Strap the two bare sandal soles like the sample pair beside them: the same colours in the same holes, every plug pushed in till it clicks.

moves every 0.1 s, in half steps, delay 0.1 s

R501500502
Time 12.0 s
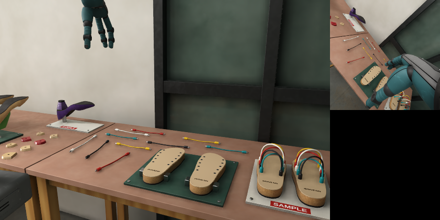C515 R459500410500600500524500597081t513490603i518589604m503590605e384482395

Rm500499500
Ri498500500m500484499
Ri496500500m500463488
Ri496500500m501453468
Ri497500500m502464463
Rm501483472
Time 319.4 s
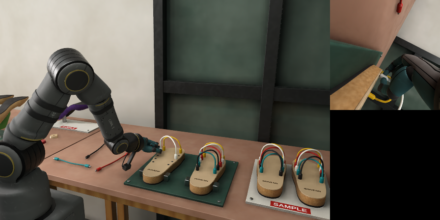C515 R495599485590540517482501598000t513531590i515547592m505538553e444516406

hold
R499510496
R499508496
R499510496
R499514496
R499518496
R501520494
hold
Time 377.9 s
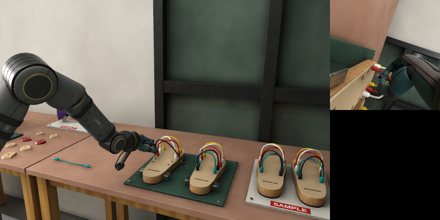C515 R491593472584549524480488597001t515529591i516546592m505538552e429517387

hold
hold
hold
hold
hold
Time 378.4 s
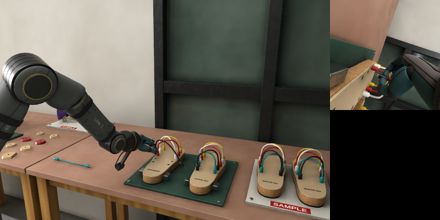C515 R491593472584549524480488597001t515529591i516546592m505538552e429517387

R500506500494500499500
R500514500489500496500
R501518502488500494500
R501520502489500496500
R500516500493500498500
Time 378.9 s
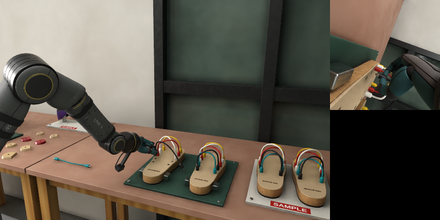C515 R491595472585548521479494598001t515529591i516546592m505538552e428517389

R499514498
R499512498
R500512500
hold
Rt502516491i503485489
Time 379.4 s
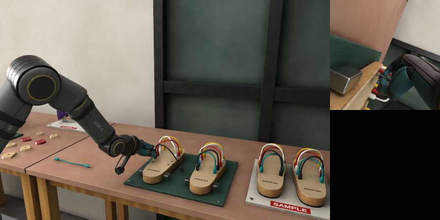C515 R491598472585548520479495598001t514529590i516546592m505538552e429518390

Rt503518489i504482487
Rt504521487i505480485
Rt504523484i505479482
Rt505526481i506476478
R500508497
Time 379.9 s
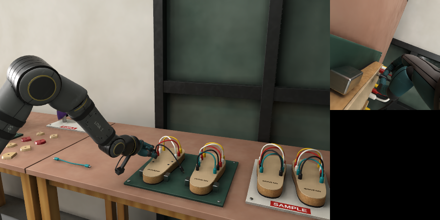C515 R491598472585548520479495598000t514529590i516546592m505538553e429518390

R499510496
R499514496
R499518496
R500520497
R500522497
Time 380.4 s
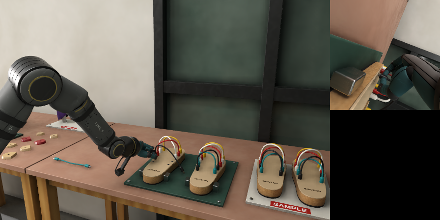C515 R491599472585548520479495598000t514530590i515547592m505538553e430519390

hold
hold
hold
R500506497t503514492i503485490
R500500500t501500500i500499500
R501498502t500499500i500501500
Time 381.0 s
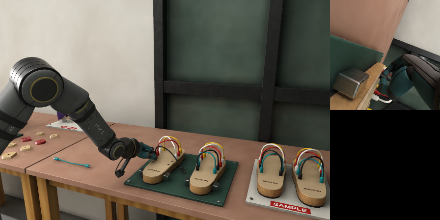C515 R491599472585548520479495598000t514530590i515547593m505538553e430519390

R500496500t500498500i500501500
R489490498t500498499i500501499
R475482493500502503500t500498499i500502499
R465458493501510512500t500493500i499508499m500499504
R465438493501520522500t501496500i499507499m500500505
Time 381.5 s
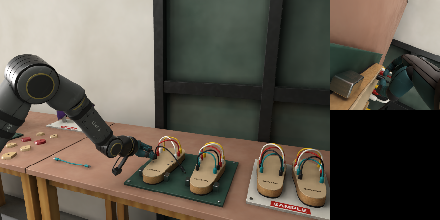C515 R488597471585549519480496598005t513527590i515550592m505538553e428517390

R473428497503524528500m500500505
R482436499503524528500t501500500i500501500m500500505
R491456502503516520500m500499504
Rm500499503
Rm500499502
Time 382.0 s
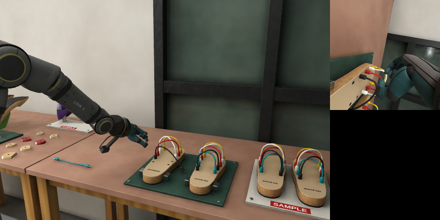C515 R483585470577563508496492600011t514523590i515556592m505537560e414509388

hold
Rm500500501
hold
Rt500498504i499503505
Rt500489511i498513512
Rt501476514i498525513
Rt499472509i499526507
